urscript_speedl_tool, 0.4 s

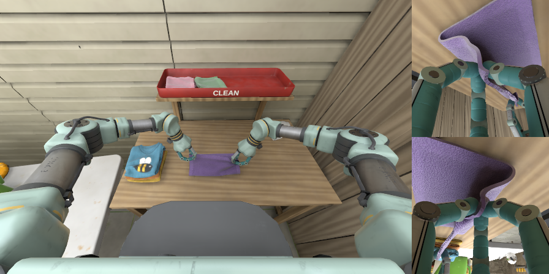R 158 630 385, -37 92 -15, -9 -19 -98, 1, tips 0 -11 143, 4 5 141, -7 5 143. L -74 611 399, 37 92 -15, 1 16 99, 0, tips 0 9 143, 6 -5 142, -4 -5 142. Base. Head 0 48. Camera 701, 0 75 67, 100 0 0

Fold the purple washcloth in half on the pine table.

speedl(in_tool([0.011, -0.052, 0.038, -0.07, 0.00, 0.03]), a=5) # right
rq_move(204) # right
set_thumb([0.000, 0.000, 0.000]) # right
set_index([0.000, 0.000, 0.000]) # right
set_middle([0.000, 0.000, 0.000]) # right
speedl(in_tool([0.024, 0.068, 0.058, 0.07, 0.00, -0.03]), a=5) # left
rq_move(201) # left
set_thumb([0.000, 0.000, 0.000]) # left
set_index([0.000, 0.000, 0.000]) # left
set_middle([0.000, 0.000, 0.000]) # left
set_base([0.000, 0.000, 0.000])
set_head([0.00, 0.00])
